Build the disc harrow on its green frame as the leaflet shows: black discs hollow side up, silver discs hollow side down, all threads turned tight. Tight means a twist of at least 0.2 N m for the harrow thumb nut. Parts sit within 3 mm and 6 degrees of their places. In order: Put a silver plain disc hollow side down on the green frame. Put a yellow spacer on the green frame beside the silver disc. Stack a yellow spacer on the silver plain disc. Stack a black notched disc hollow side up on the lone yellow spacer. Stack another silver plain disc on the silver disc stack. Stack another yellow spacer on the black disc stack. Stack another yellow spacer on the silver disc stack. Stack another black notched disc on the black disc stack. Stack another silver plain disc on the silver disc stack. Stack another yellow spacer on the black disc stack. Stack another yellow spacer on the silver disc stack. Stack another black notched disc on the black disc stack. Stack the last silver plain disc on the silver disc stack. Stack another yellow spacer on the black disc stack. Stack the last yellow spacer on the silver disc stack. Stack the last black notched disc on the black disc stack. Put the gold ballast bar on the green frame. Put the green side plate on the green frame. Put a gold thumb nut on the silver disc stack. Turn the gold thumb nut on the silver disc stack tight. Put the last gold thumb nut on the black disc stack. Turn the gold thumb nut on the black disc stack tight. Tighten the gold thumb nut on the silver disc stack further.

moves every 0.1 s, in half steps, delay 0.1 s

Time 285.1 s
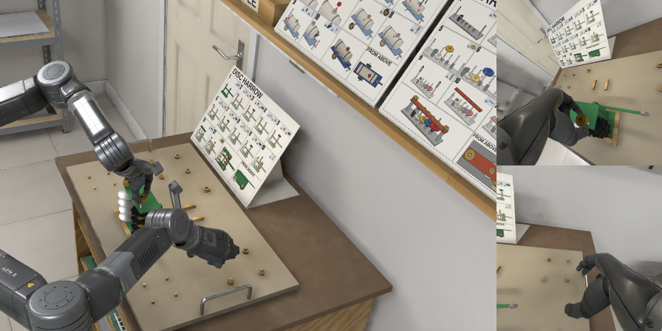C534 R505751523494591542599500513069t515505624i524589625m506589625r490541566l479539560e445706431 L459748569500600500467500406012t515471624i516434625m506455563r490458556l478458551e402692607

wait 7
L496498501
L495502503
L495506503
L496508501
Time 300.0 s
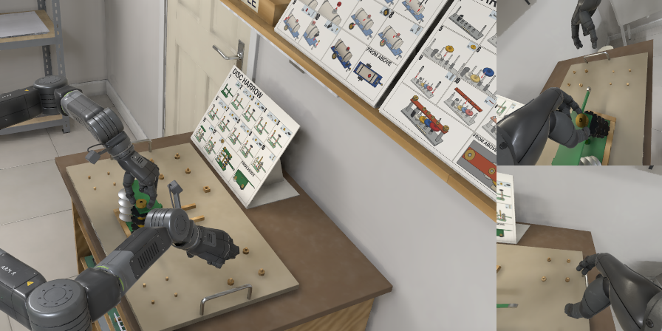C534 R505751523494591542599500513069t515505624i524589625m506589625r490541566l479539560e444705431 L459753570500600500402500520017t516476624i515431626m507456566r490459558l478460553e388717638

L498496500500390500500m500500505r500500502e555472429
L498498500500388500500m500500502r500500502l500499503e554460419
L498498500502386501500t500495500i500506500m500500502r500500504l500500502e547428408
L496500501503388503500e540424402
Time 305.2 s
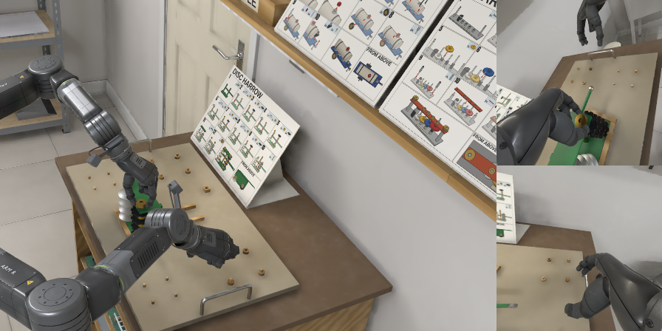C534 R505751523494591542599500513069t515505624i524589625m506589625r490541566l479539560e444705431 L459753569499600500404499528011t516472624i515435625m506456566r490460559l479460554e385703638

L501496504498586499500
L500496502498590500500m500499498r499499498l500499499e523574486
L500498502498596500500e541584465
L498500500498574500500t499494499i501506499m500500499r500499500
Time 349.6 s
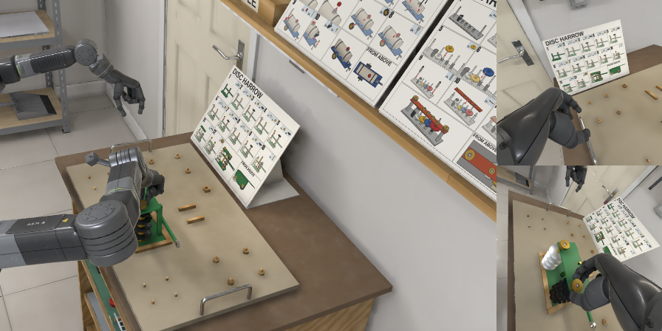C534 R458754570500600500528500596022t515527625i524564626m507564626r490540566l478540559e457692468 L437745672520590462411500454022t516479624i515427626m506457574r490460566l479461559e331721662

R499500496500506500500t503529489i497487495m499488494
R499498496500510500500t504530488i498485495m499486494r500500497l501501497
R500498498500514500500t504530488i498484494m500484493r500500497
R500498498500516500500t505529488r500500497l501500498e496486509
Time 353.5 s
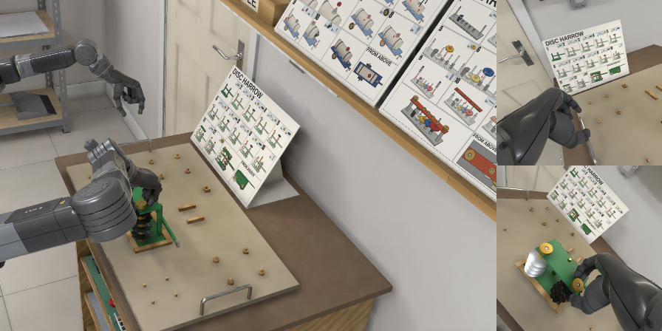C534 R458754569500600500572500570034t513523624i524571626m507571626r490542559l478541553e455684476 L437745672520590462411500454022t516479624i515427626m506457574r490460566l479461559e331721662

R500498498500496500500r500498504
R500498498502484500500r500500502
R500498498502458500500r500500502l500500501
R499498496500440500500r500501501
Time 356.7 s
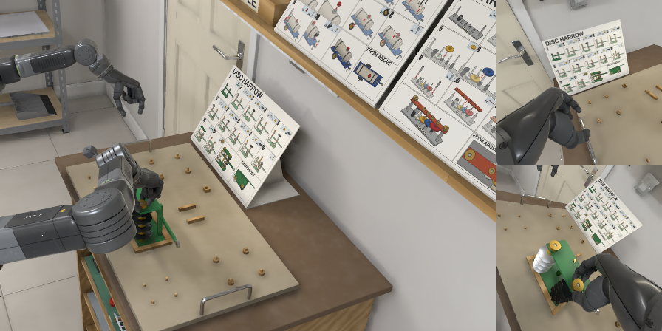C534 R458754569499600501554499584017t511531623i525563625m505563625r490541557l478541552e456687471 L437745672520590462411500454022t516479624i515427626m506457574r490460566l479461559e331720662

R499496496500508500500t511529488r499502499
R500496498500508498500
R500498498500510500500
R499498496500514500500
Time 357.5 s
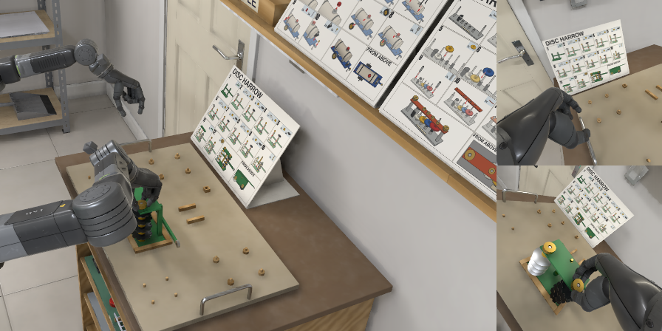C534 R458754570500600501566500575017t513530624i524562625m505563625r490543556l478542551e456685475 L437745672520590462411500454022t516479624i515427626m506457574r490460566l479461559e331720662

R501498498500510500500
hold
hold
R501498496500502500500
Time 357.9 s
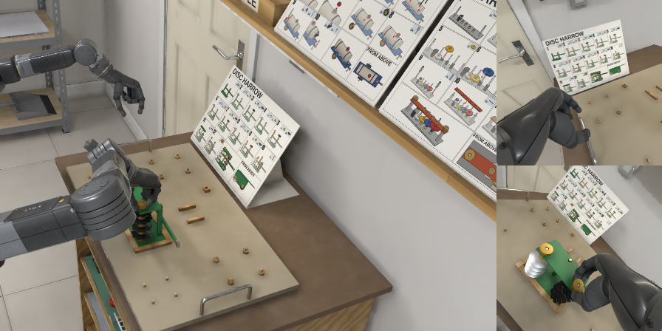C534 R458754570500600501572500570017t512531624i524562625m505564625r490543556l478542551e455684476 L437745672520590462411500454022t516479624i515427626m506457574r490460566l479461559e331721662

Rt508523492i497489496m500488495
Rt503508498i499496499m500496499
Rt500499500i500501500m500501500
Rt500499500i500501500m500501500
Rt501499500i500502500m500502500
Rt501498500i500502500m500502500
Rt501494500i500505500m500505500r500499501l500499501
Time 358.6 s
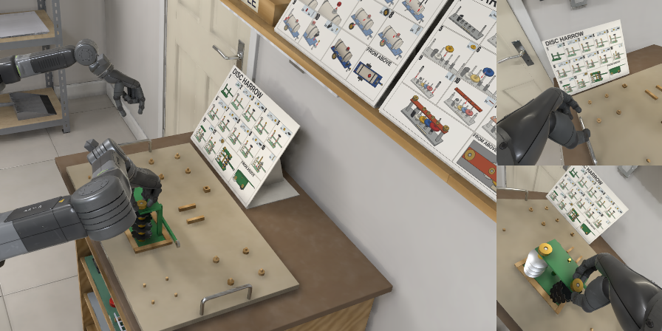C534 R458754569500600501572500569022t512528624i525565625m505566626r490543556l478542551e455684476 L437745672520590462411500454022t516479624i515427626m506457574r490460566l479461559e331721662

Rt502493500i499508500m500506500r500499502
Rt502495500i499506500r500498506l500499504
Rm501502500r500499504l501499503
Rr500497504l501499506
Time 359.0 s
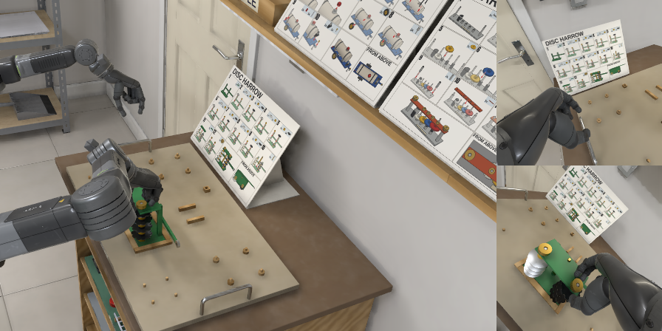C534 R459754569500600501572500569036t514521624i524572625m506572626r490541560l478540553e455684476 L437745672520590462411500454022t516479624i515427626m506457574r490460566l479461559e331721662

Rr500498504
Rl500499504
Rl500500502
Rr500501501
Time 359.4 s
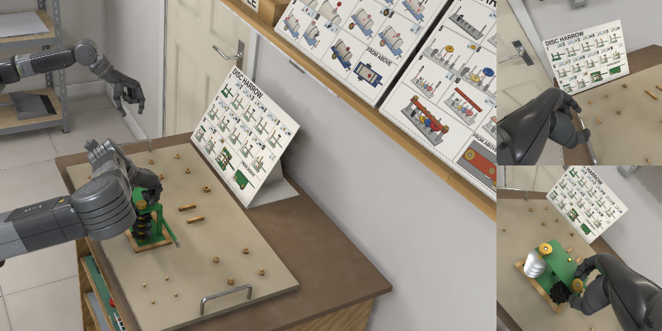C534 R458754569500600501572500569036t514521624i524572625m506572626r490539564l478539559e455684476 L437745672520590462411500454022t516479624i515427626m506457574r490460566l479461559e331721662

Rr500501501
Rr500501501
Rr500501501
hold
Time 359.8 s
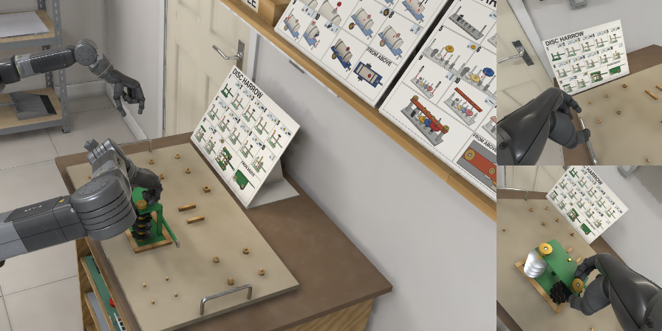C534 R458754569500600501572500569036t514521624i524572625m506572626r490540565l478539559e455684476 L437745672520590462411500454022t516479624i515427626m506457574r490460566l479461559e331721662

hold
hold
hold
hold
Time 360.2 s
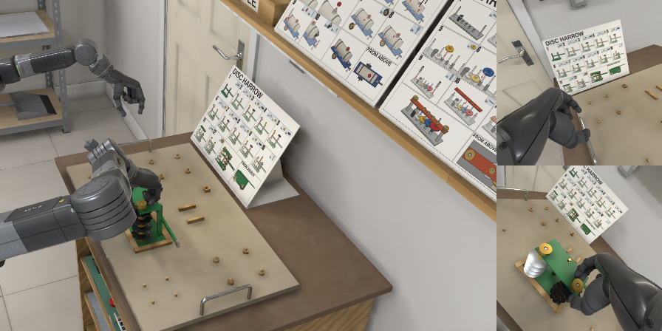C534 R458754569500600501572500569036t514521624i524572625m506572626r490540566l478539559e455684476 L437745672520590462411500454022t516479624i515427626m506457574r490460566l479461559e331721662

hold
hold
hold
hold
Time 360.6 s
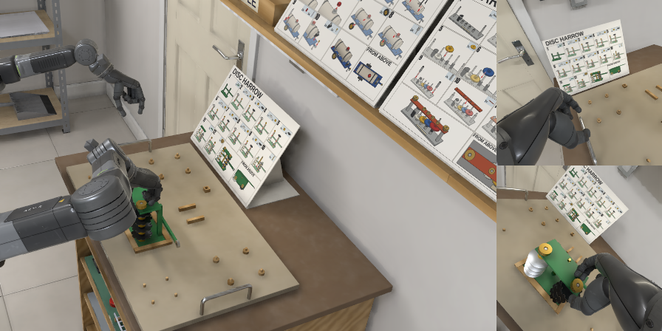C534 R458754569500600501572500569036t514521624i524572625m506572626r490540566l478539559e455684476 L437745672520590462411500454022t516479624i515427626m506457574r490460566l479461559e331721662

hold
hold
hold
hold
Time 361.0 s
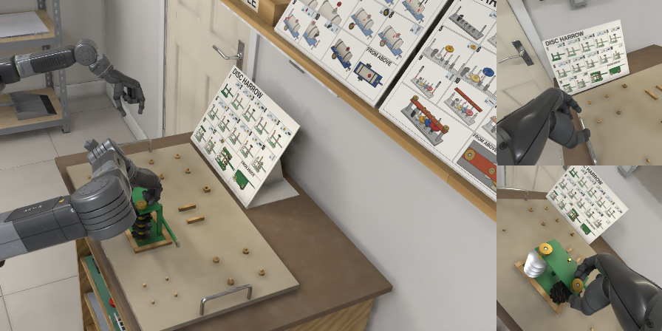C534 R458754569500600501572500569036t514521624i524572625m506572626r490540566l478539559e455684476 L437745672520590462411500454022t516479624i515427626m506457574r490460566l479461559e331721662

hold
hold
hold
hold
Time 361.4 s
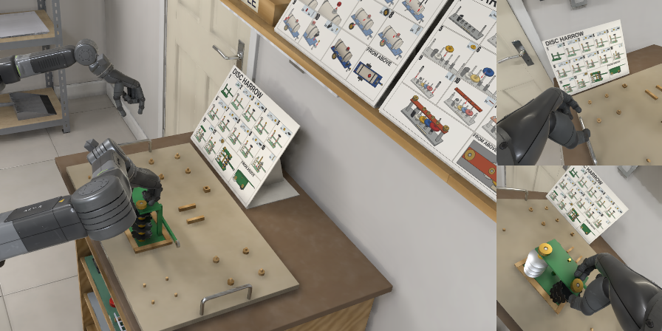C534 R458754569500600501572500569036t514521624i524572625m506572626r490540566l478539559e455684476 L437745672520590462411500454022t516479624i515427626m506457574r490460566l479461559e331721662

hold
hold
hold
hold
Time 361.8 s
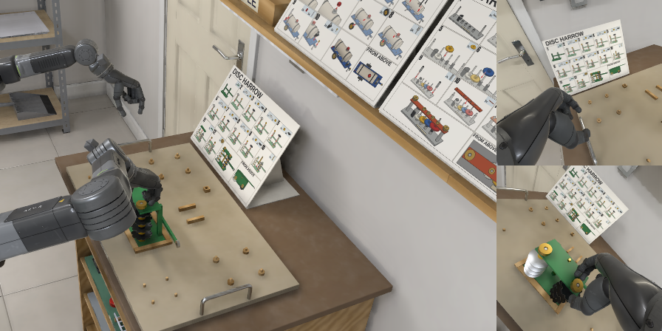C534 R458754569500600501572500569036t514521624i524572625m506572626r490540566l478539559e455684476 L437745672520590462411500454022t516479624i515427626m506457574r490460566l479461559e331721662

hold
hold
hold
hold
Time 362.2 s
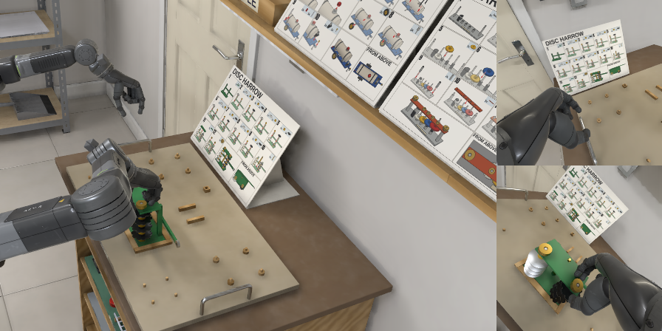C534 R458754569500600501572500569036t514521624i524572625m506572626r490540566l478539559e455684476 L437745672520590462411500454022t516479624i515427626m506457574r490460566l479461559e331721662

hold
hold
hold
hold
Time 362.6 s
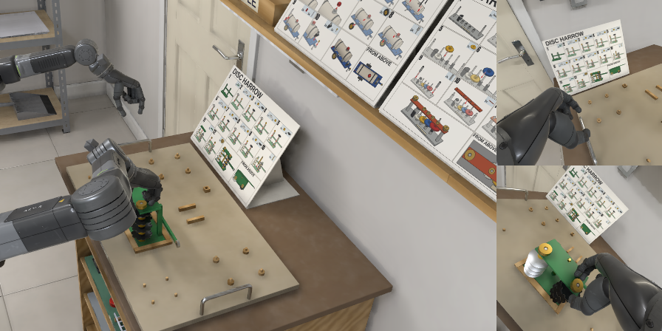C534 R458754569500600501572500569036t514521624i524572625m506572626r490540566l478539559e455684476 L437745672520590462411500454022t516479624i515427626m506457574r490460566l479461559e331721662

hold
hold
hold
hold
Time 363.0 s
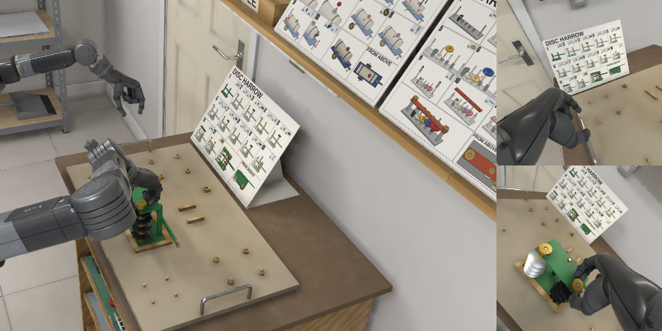C534 R458754569500600501572500569036t514521624i524572625m506572626r490540566l478539559e455684476 L437745672520590462411500454022t516479624i515427626m506457574r490460566l479461559e331721662

hold
R500490498
R498480499
R497472497
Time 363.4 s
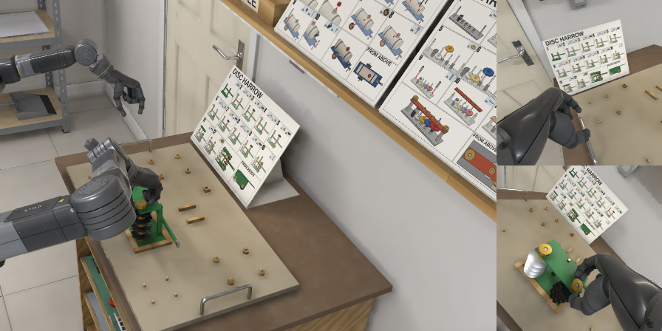C534 R458753570500600501572500569036t514521624i524572625m506572626r490540566l478539559e455683476 L437745672520590462411500454022t516479624i515427626m506457574r490460566l479461559e331721662

R498468499500498500500
R492462510500490500500
R485460524500482500500m500501499
R479468538500472500500
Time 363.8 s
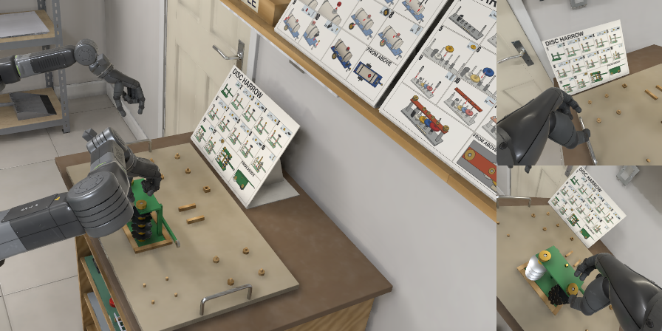C534 R457746571500600501569500573036t514521624i524572625m506572626r490540566l478539559e454681476 L437745672520590462411500454022t516479624i515427626m506457574r490460566l479461559e331721662

R473478548500466500500m500501500
R469488551500464500500
R471494550500466500500
R473502548500468500500
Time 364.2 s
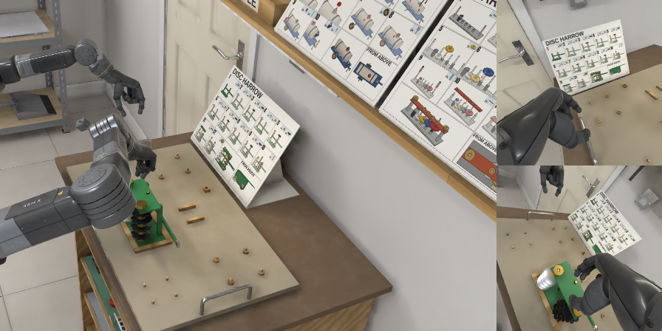C534 R452742582500600500549500587037t514521624i524572625m506573625r490540566l478539559e454681482 L437745672520590462411500454022t516479624i515427626m506457574r490460566l479461559e331721662

R474512544502470500500e503514538
R478524534502474500500
R483534525502480500500
R493536512500490500500
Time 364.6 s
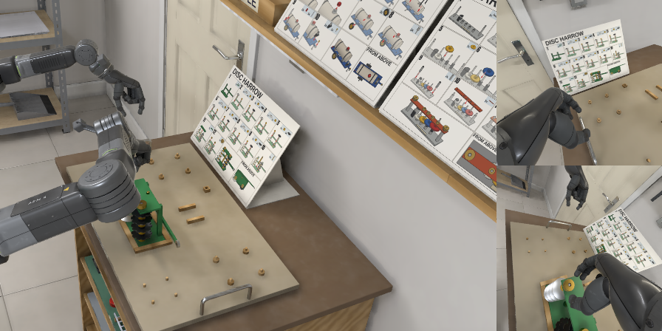C534 R447746591500600500529500596037t514521624i524572625m506573625r490540566l478539559e455685490 L437745672520590462411500454022t516479624i515427626m506457574r490460566l479461559e331721662

R499536502
R500528498
R499518496502500500500
R499506496
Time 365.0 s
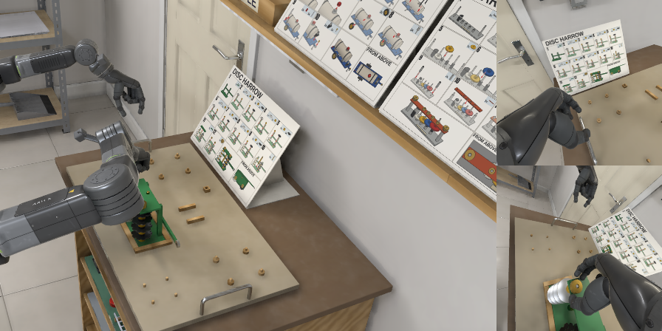C534 R446753593500600499526501596037t514521624i524572625m506573625r490540566l478539559e456689493 L437745672520590462411500454022t516479624i515427626m506457574r490460566l479461559e331721662

hold
hold
R497498495t501505500i500495500m500494500
R494498491t501510500i500489500m500489500
R496498493500502500500t500508500i500492500m500492500
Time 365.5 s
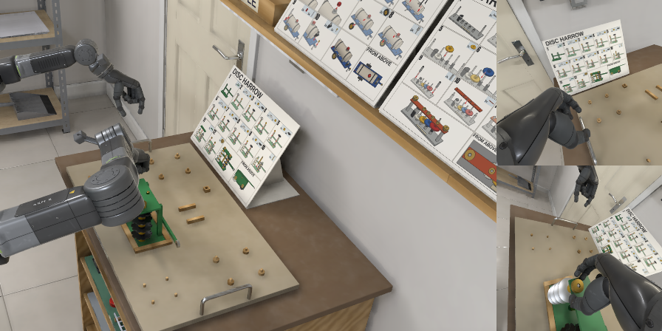C534 R446754592500600500526500596035t515522624i524571625m506572625r490540566l478539559e457689493 L437745672520590462411500454022t516479624i515427626m506457574r490460566l479461559e331721662

Rt500503500i499500500m500499499
R499498496500502500500t501506498i499499498m499497497r500500497l501500498
R499498496500502500500t502514495i499495497m499493496
R499498496500504500500t502515495i499493498m499491497r500500497l501500497
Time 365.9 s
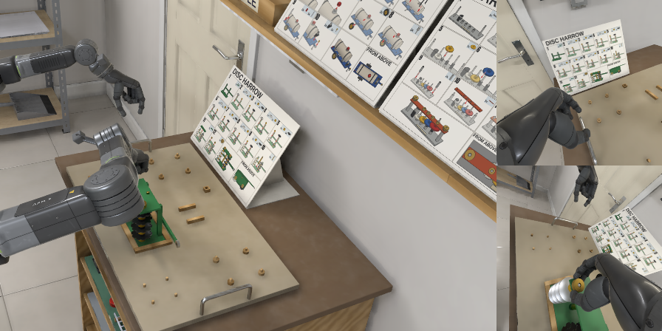C534 R446754592500600500527500596022t515530624i523566625m506568625r490540565l479539559e457689493 L437745672520590462411500454022t516479624i515427626m506457574r490460566l479461559e331721662

R499496496500508500500t501512497i499493499r500500497
R499496496500524500500t500508498i499495499m500492498l501500498
R500496498500542500500r500500497l500500498
R499498496500550500500t500510497i499494498m500491497l500500498
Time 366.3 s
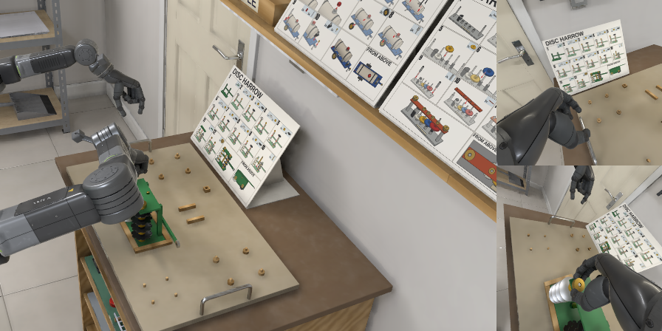C534 R445754592500600500533500595019t516532623i523565625m506567625r490540562l479540556e456687494 L437745672520590462411500454022t516479624i515427626m506457574r490460566l479461559e331721662

R499498496500552500500t500512496i499493498m500490496r500501497l500500498
R499498496500552498500t500510497i499494499m500491497r500501497l500501498
R501498494500550498500t500512496i499493498m500490496l500501498e477478541
R501498494500550500500t500514495i499492498m500489496r500501498
